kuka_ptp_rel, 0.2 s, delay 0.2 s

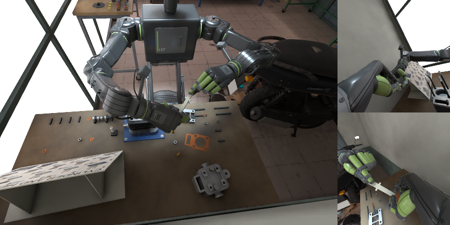R joints 88 22 -59 56 118 -77 7, 562 -17 1044, -49 55 -67, 73 69 3, 2, tips 18 34 106, 18 57 108, 6 45 62, -10 42 56, -22 42 51. L joints 84 47 -64 105 101 -26 4, 521 24 1103, 26 -73 -64, -46 49 -74, 0, tips 15 -37 124, 17 -53 126, 6 -44 68, -9 -40 60, -21 -40 55. Torso joints 298. Base. Camera 856 -108 1498, -55 9 -83, 11 99 3

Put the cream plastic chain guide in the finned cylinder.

R: GRIP(0.0)
R: SET_thumb({thumb_x -0.1, thumb_y -1.2, thumb_z 0.5})
R: SET_index({index_x 0.5, index_y 1.6, index_z 1.3})
L: SET_middle({middle_x 0.0, middle_y 0.0, middle_z -1.4})
L: SET_ring({ring_x -1.0, ring_y -0.2, ring_z -1.2})
L: SET_little({little_x -0.2, little_y -0.4, little_z -1.1})
